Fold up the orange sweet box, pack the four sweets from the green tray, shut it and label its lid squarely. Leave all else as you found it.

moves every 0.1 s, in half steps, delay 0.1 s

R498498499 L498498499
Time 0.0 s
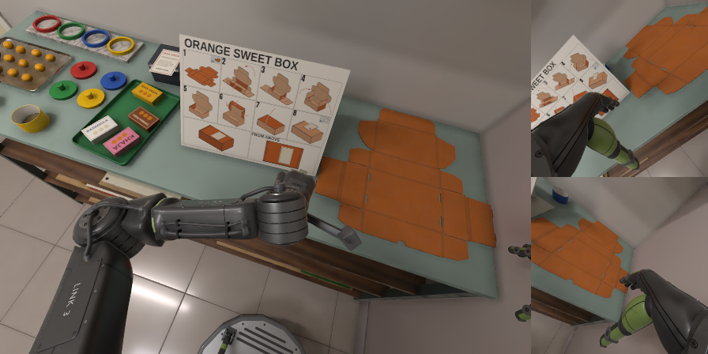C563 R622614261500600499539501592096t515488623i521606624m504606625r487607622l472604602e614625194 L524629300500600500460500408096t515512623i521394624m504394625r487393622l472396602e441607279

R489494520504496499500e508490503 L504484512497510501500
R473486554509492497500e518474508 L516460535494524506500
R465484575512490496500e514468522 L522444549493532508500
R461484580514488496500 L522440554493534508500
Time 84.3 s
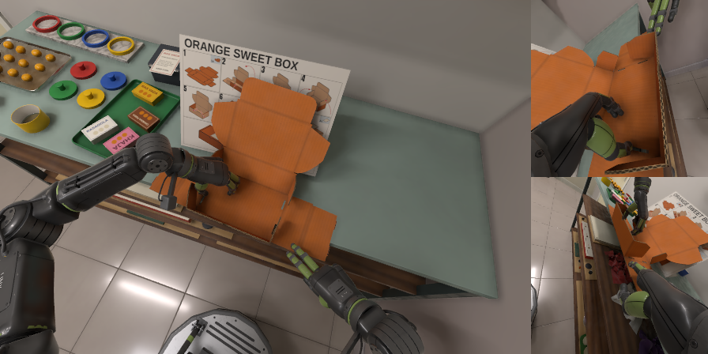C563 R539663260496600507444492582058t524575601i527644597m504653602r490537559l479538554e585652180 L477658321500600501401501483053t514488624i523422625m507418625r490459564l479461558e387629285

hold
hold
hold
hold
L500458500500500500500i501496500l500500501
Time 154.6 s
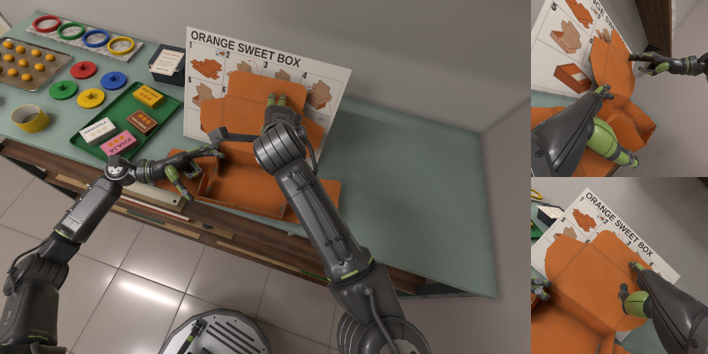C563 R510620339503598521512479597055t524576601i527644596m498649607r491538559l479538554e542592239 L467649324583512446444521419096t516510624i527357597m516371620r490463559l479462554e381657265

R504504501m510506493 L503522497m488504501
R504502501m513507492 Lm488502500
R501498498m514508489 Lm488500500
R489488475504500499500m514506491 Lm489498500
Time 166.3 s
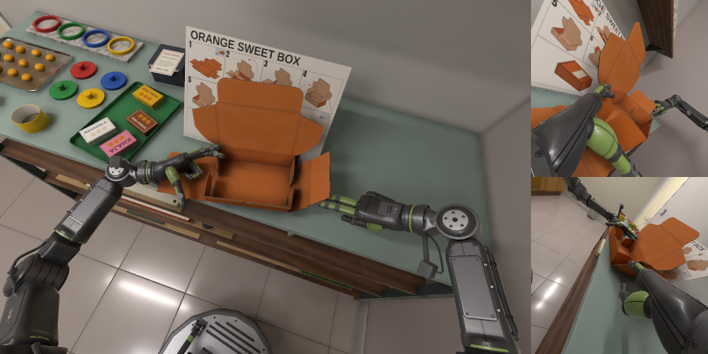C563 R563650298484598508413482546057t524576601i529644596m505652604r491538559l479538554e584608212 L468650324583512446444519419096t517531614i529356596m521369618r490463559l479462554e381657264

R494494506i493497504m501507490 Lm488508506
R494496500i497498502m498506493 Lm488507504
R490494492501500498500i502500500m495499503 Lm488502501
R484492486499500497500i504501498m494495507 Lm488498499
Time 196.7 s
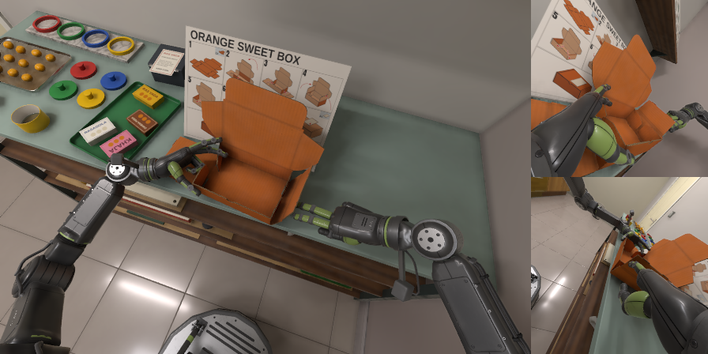C563 R547645288487599506412486545057t524576601i526643597m494652603r491538559l479538554e589602203 L471645327587512452450520416096t510505624i527357597m501380625r490463559l479462554e383660264

Rm513507492 Lt495498500
Rm514506494
Rm514499502
Rm512495507 Lt500498500
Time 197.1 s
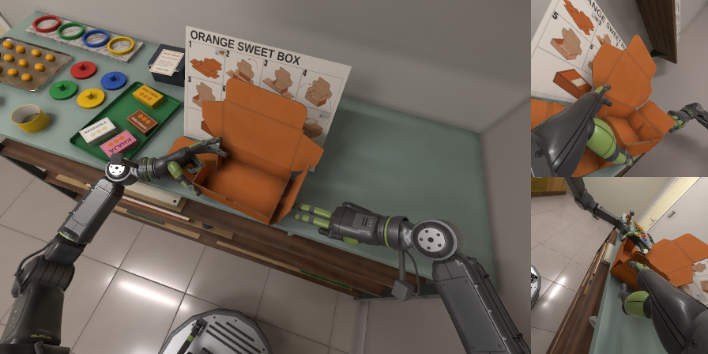C563 R547645288487599506412486545060t524576601i526643597m507658596r491538559l479538554e589602203 L470645327587512452450520416096t506504623i527357597m501380625r490463559l479462554e383660264

Rm506495507
Rm496493508
Rm487494507
Rm486503496
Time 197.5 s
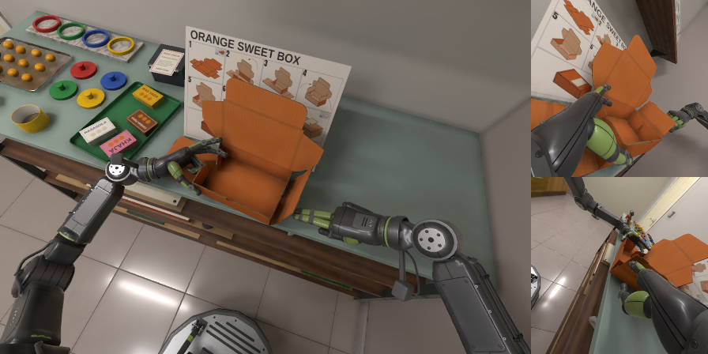C563 R547645288487599506412486545055t524576601i527643597m511649608r491538559l479538554e589602203 L470645327587512452450520416096t507503623i527357597m501380625r490463559l479462554e383660264

Rm487505494
R500498500t496482513i499484515m496488508r499502507l500501505
R494494506503500505500t491438524i497443529m507446518 L503502499
R487488515505498510500t492441521m509449515 L502500501499500502500
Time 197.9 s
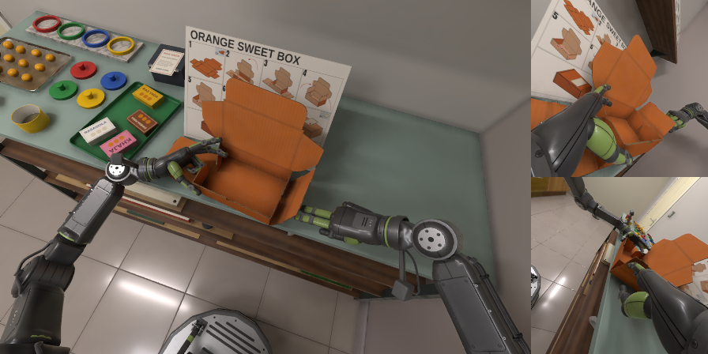C563 R547645288487599507412485545055t522567608i526634606m498639616r490539562l478538557e589602203 L470645327587512452450520416096t507503623i527357597m501380625r490463559l479462554e383660264

R485486518506498513500i498461512r500501502 L502500501500500500500
R485486518508496513500i500483501 L502500501
R485486518508496513500i500496500m500490499 L502498501
R485486518506498513500i500496500m500489500 L502498501
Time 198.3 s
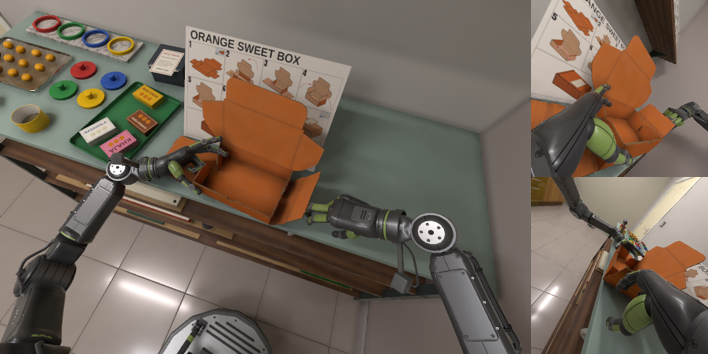C563 R543642293477597511413475542059t515514625i524583626m507594626r490540566l478539559e588605206 L471645327587512452451521416096t506503623i527357597m500380625r490463559l479462554e384660264

R486486516506498515500i500498500m500488500
R486486516506498513500t500508499i500494499m500500499r500500499 L500500500500500500500
R482486515507498511500t501518497i499490499m500497499r500500497l501501498
R476486515505498510500t500498500i500501500m500498500r500500501l501500500
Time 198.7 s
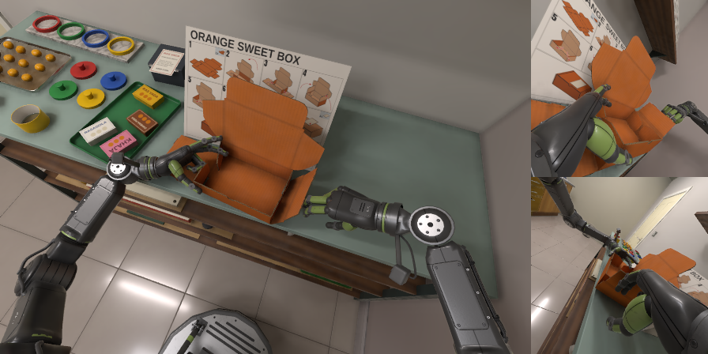C563 R539639297468593515415464540048t515518624i524578625m507583625r490540565l478539559e586608209 L471645328587512452451522416096t507503623i527357597m499380625r490463559l479462554e384660265

R473484512505500510500r500500501
R473484512504500508500m500498500
R473488510m500499500
R473490510
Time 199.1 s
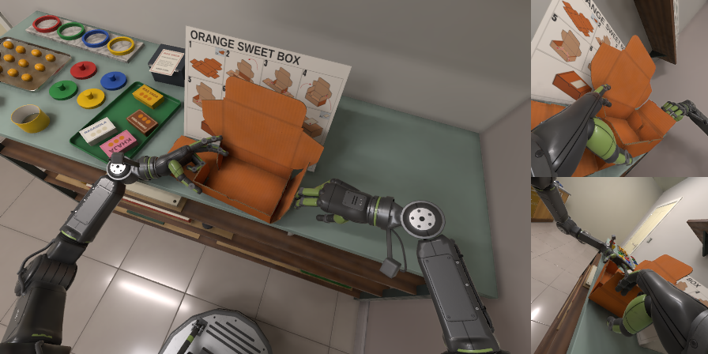C563 R533636300462591517417458538050t515514624i524580625m506579625r490540566l479539559e584610212 L471645328587512452451522416096t506503623i527357597m499380625r490463559l479462554e384660265

R473490510
R476490509m500502500
R478492509
R478496509m499503501
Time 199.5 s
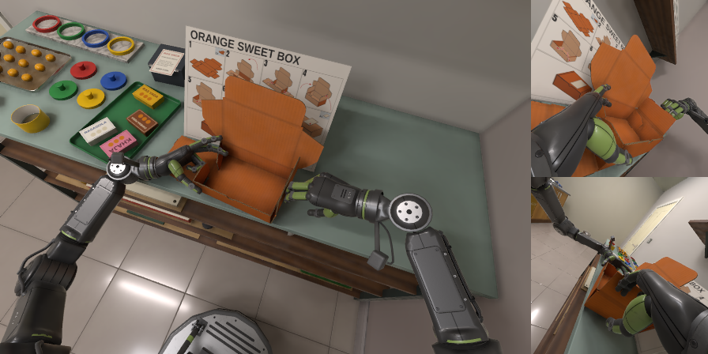C563 R527635303462591517417458538051t515513624i524580625m506579625r490540566l479539559e582609215 L471645328587512452451522416096t507503623i527357597m499380625r490463559l479462554e384660265

R478498509
R480498508
R488498504
R497498501m500502500
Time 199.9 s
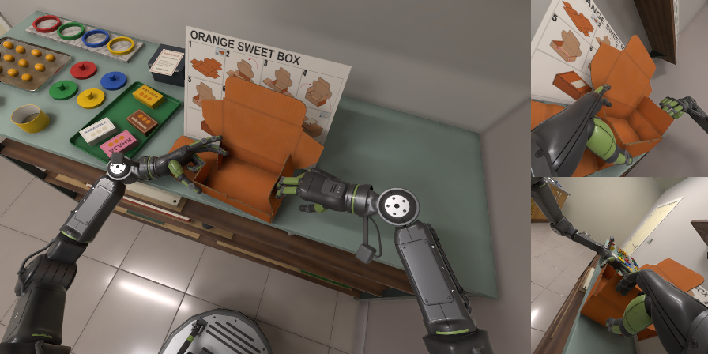C563 R523635305462591517417458538052t515513624i524580625m506580626r490540566l479539559e579609218 L471645328587512452451522416096t507503623i527357597m499380625r490463559l479462554e384660265

hold
Rm501502500
hold
hold
R499496496m500501499
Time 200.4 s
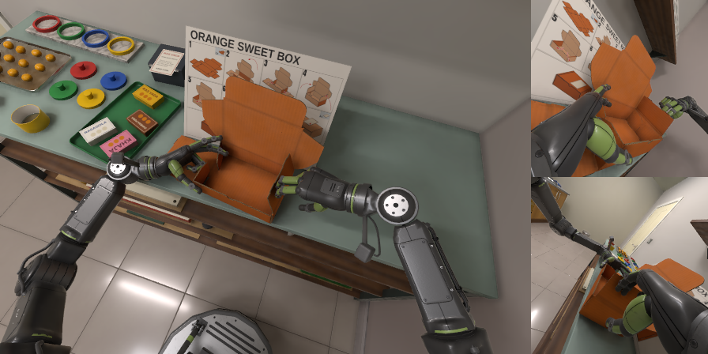C563 R523635306462591517418458538052t515513624i524580625m506581626r490540566l479539559e579609218 L471645328587512452451522416096t507503623i527357597m499380625r490463559l479462554e384660265

R500496494
hold
hold
hold
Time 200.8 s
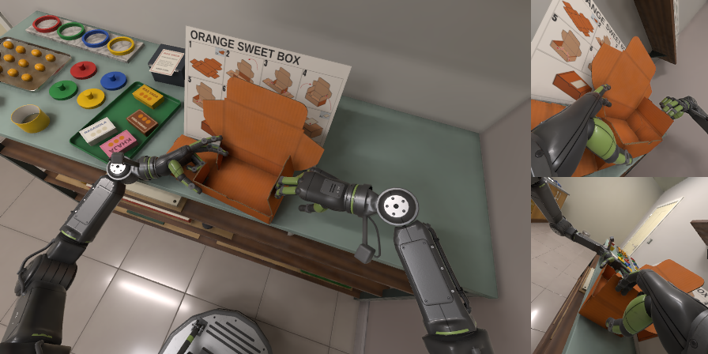C563 R523634305462591518418458538052t515513624i524580625m506580625r490540566l479539559e579609218 L471645328587512452451522416096t507503623i527357597m499380625r490463559l479462554e384660265

R496498499500502500500 L501502496497500503500
R494498500m500502501 L501504496495500503500
R494498500 L501506496495502503500
R493500502500502500500 L501508496495502503500
R491502503 L501508496495500503500
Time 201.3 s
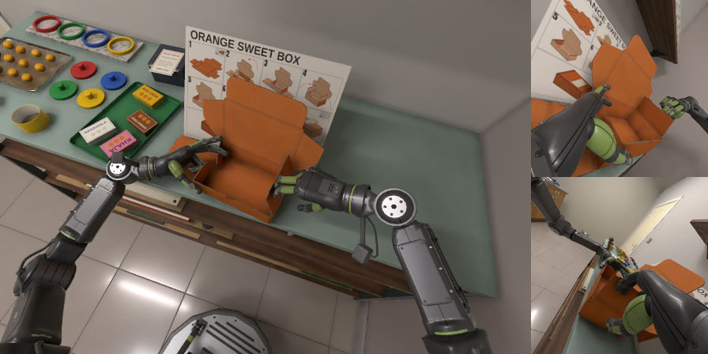C563 R522634306462591518418458539052t515513624i524580625m506581625r490540566l479539559e579609218 L471645327587512452450520416096t507503623i527357597m501379625r490463559l479462554e384660265

Rm500501500
R496500499
hold
R501498498 L501498498500500500500
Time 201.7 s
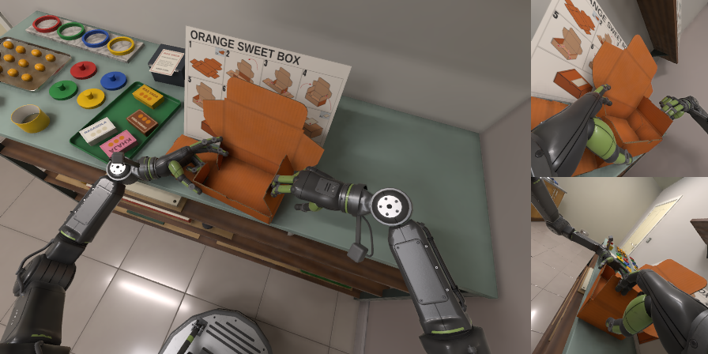C563 R520635306462591518418458540052t515513624i524580625m506581625r490540566l479539559e578609219 L471646327587512452450520415096t507503623i527357597m502379624r490463559l479462554e384660265

hold
hold
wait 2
R497500501
R492504504
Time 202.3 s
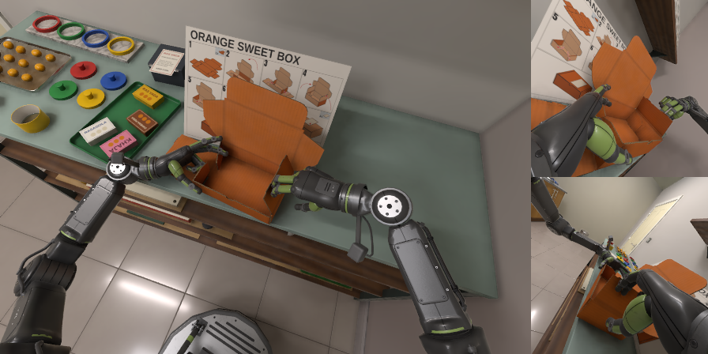C563 R520635306462591518418458539052t515513624i524580625m506581625r490540566l479539559e579609219 L471645327587512452451521416096t507503623i527357597m500379625r490463559l479462554e384660264

R480510508
R475516513
R475526511
R483532507m499500500
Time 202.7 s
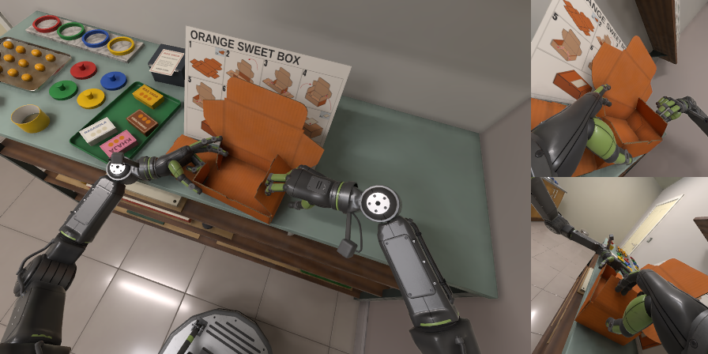C563 R516637308462591518418458539052t515513624i524579625m506581625r490540566l479539559e576610221 L471645327587512452451521416096t507503623i527357597m500379625r490463559l479462554e384660264

R488536504501502498500i500503500
R492536506498502493500m500499500
R491534509492500485500i500501500
R490530511488500479500i500499500m500499501e470474528
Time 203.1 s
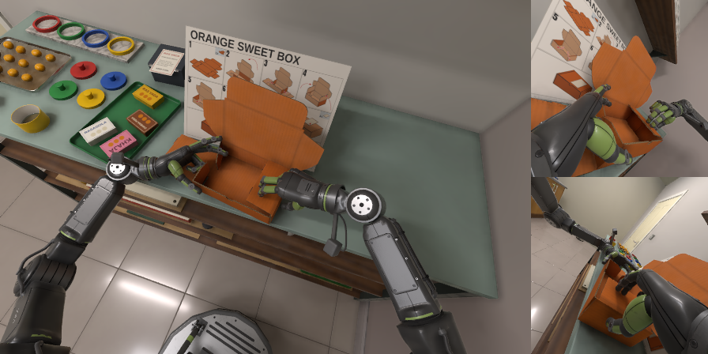C563 R513645310465592517417461540053t515513624i524582625m506581625r490540566l479539559e574614223 L471645327587512452451521416096t507503623i527357597m500379625r490463559l479462554e384660264

R492516506492500485500m500499501
R498504499498500493500
Rm500498500
hold
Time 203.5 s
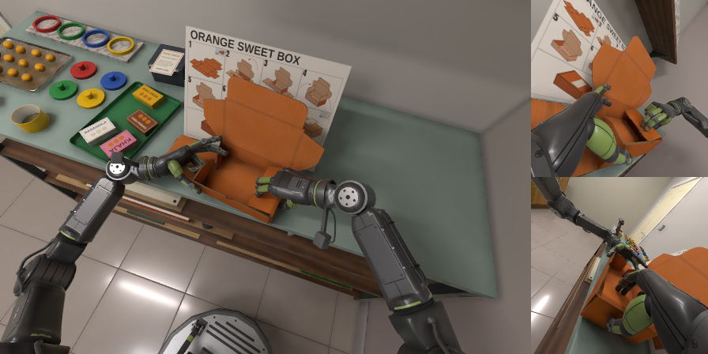C563 R512648311473596513414471542053t515513624i524581625m506581626r490540566l479539559e570610227 L470645328587512452451521416096t507503623i527357597m500379625r490463559l479462554e384660264

hold
hold
R501502498496500488500t500511500i500489500m500499500
R501506498489500477500t500512500i500488500
R501508498485500474500t500502500i500499500m500498499
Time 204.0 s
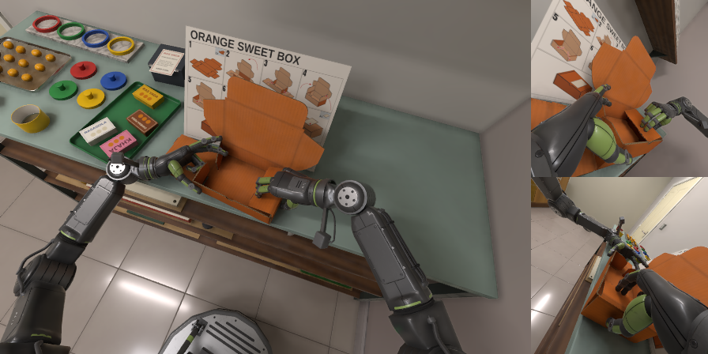C563 R513649311477597512413474542050t515515624i524579625m506581626r490540566l479539559e569609227 L471645327587512452451521416096t507503623i527357597m500379625r490463559l479462554e384660264

R501510498486500472500t500503499i499500499m500496499r500500499l500500499
R499510497487498470500t500506499i499496499m500493499r500501498
R499510497487496470500l500500498
R500510500487496470500i500496500
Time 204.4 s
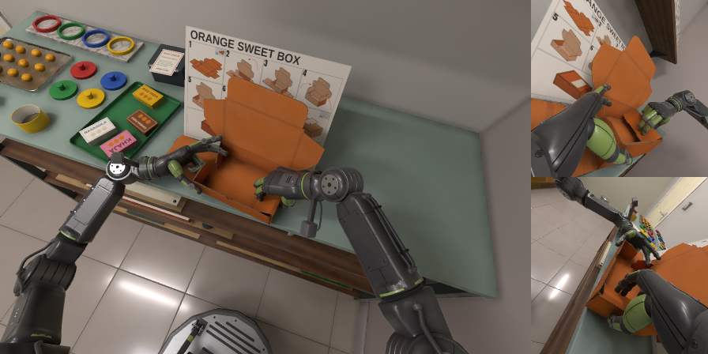C563 R513651311498600501410497543040t515522624i523576625m506577625r490540565l479539559e562602232 L471645327587512452451521416096t507503623i527357597m500379625r490463559l479462554e384660264

R501508498487496470500t500504499i500497500m500497500r500500499
R499504497492498480500t500504499i500497500m500497500
Ri500497500
Rt500505500i500497500m500497500
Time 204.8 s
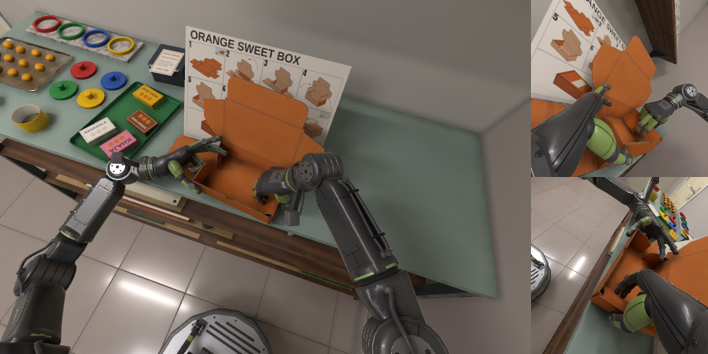C563 R514653311517598492410519540032t515525623i523572625m506572625r490541563l479539557e552598236 L470645328587512452451521416096t507503623i527357597m500379625r490463559l479462554e384660264

Rt500506499i500497500m500497500r500500499l500501499
Rt501508498i500495499m500496499
Rt501509498i500494499m500495499 L499500496m498501500
Rt501510498m500495499r500500499 L499498496m499500500
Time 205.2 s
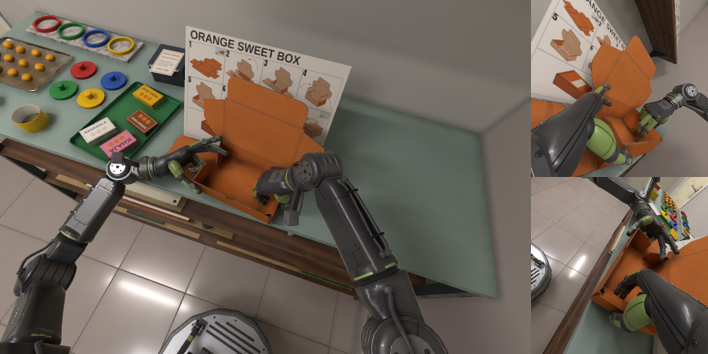C563 R514653311517598492410519540028t515527624i523570625m506570625r490541563l478540556e552598236 L471645327587512452451521416096t507503623i527357597m500379625r490463559l479462554e384660264

R501498498t501511497i499495499 L499496496t500502500i500498499m500501500
Rt501512497i499495499m500496499l501500499e500512500 Lt500504500i500497497m500501501
Rt500512497i499494499m500495499r500501499 Lt502508499i499504506m501504501r500500501l500500501
R501498496t500511498i500493499m500495499 Lt505507499i498517517m504510501r500499503l500500502
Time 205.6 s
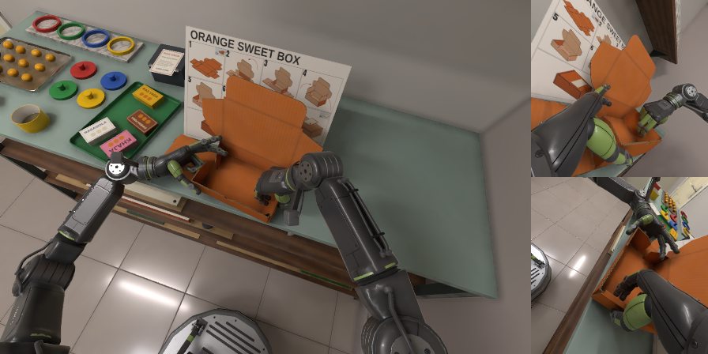C563 R514653311517598492410519540020t516532623i523567624m506567624r490541562l479540556e552599237 L470645327587512452450520416096t507505623i527355595m500379624r490463559l479462554e383659264

Rt501511497i500493498m499495498r500501499l500500499e499512502 Lt507505500i498522521m505513501r500498505
R501498496t501511497i499492498m499494498 Li499522517m505512500l501500502
Rt501511496i499491498m500493498r500500499 Lt503501500i499520512m502505500r500499503
Rt501512496 Lt502500500i499516508r500499503l500500501
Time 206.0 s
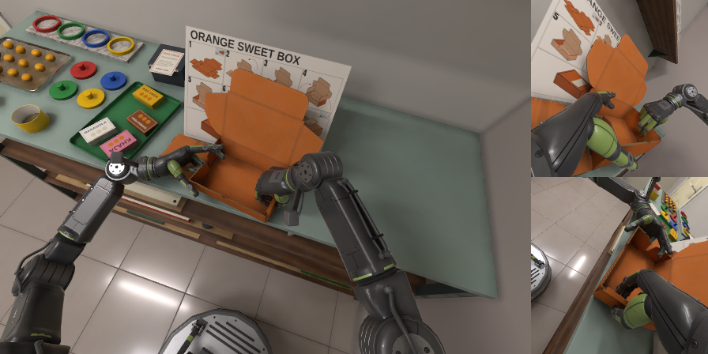C563 R514653311517598492410519540011t516537622i523563624m506563623r490542561l479540555e553601237 L470645327587512452450520415096t513512623i525376615m506392626r491461563l479462557e383659264

R503498497501500503500t501514495i499491497m500494498r500500499 Li499511505r500499501l500499501
R506496496505500510500t501515495i499491497m499493498l500501499 Lr499499501
R506496496507500517500t501516494i499491497 Ll500499501
R506494496508500520500t501517493i499490497m500493497r500500499 Lr500500501l500500501
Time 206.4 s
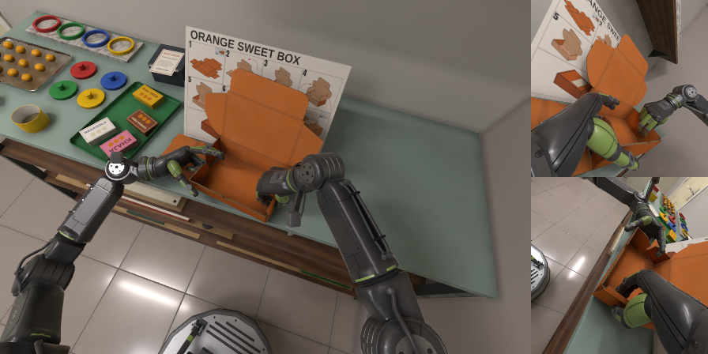C563 R514653311514599494410516540006t516538622i523560624m506560623r490542560l479540554e555602236 L470645327587512452450520415096t515512623i524393624m506394625r490460565l479462558e383659264

R504496495508500520500t502519492i499490497m500492497 Li500501500l500500501
R504496495509500518500t502520492i498489497m500492497
R504496495508500515500t502521491i498488496m499491497l500500499
Rt502523490i498487495m499490496r500500499
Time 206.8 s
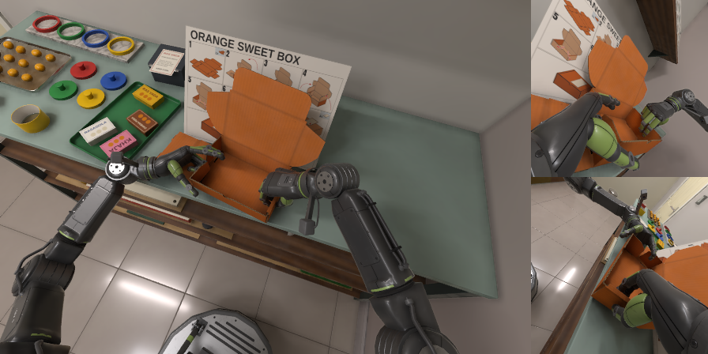C563 R515652311501600500409501540004t516539622i524558624m506558624r490542559l478541554e562606232 L470645327587512452450520415096t515512623i524395624m506394625r490460566l479461559e383659264

Rt502524489i498486494m499488494
Rt502525489i497485494
Rt502526488m500487494r500500499
Rt503527487i497484493l501500499
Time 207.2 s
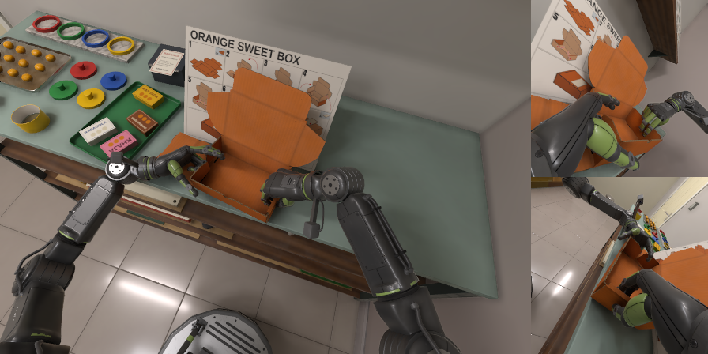C563 R515652310497600502409497540003t515539622i524558625m505558624r490542558l478541553e563607231 L470645327587512452450520415096t515512623i524394624m506394625r490460566l479461559e383659264

R501504498498500499500t502523490i498486495m500489495r499501498l500501499
R499510497499500497500t501517493i498489496m499492496l500501499
R499516497497498495500t500513495i498491497m499494497l500501499
R499520497496498494500t500511496i498493497m500495498
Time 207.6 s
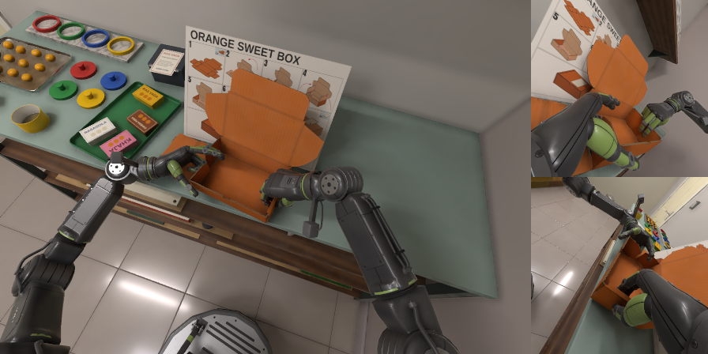C563 R515653311498600501409498540004t516539623i524558625m506558624r490543556l478542552e563607232 L470645327587512452450520415096t515512623i524394624m506394625r490460566l479461559e383659264

R498526499496498494500t500509497m500496498
R500532500496498492500t500508498i499495498m500497499
R501532498t501510497i500497499
Rt501510497
